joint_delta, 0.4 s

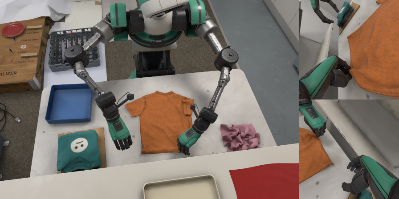R joints 101 47 -75 80 79 -63 8, 694 -211 128, 1 0 -100, 91 42 1, 45, tips 15 17 125, 21 77 126, 4 77 125, -13 78 122, -28 80 110. L joints 97 25 -83 59 95 -49 -51, 729 78 28, 29 9 -95, -30 95 0, 0, tips 15 -48 121, 20 -62 126, 4 -49 122, -12 -51 122, -28 -53 110. Torso joints 123. Base. Camera 1097 -156 1093, -53 7 -85, 10 99 2

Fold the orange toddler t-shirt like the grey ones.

R500500500500500500500501t500500500i500500500m500499500r500500500l500500500 L507497476497498530503500t504480489i500523491m500501499r500501500l500500500 B500500500
